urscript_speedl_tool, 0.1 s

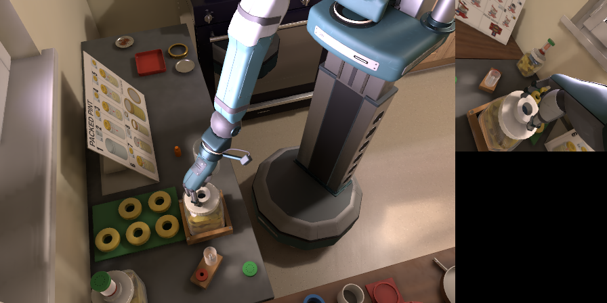R -94 878 465, 0 100 0, -76 0 -65, 17, tips -6 24 124, 36 67 125, 6 44 69. Base. Camera 1828, -2 82 57, 100 2 0

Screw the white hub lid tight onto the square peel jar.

speedl(in_tool([0.000, 0.000, 0.000, 0.00, 0.00, 0.00]), a=5)
rq_move(252)
set_thumb([0.028, -0.030, 0.002])
set_index([0.003, 0.015, -0.003])
set_middle([0.000, 0.000, 0.000])
set_base([0.000, 0.000, 0.00])
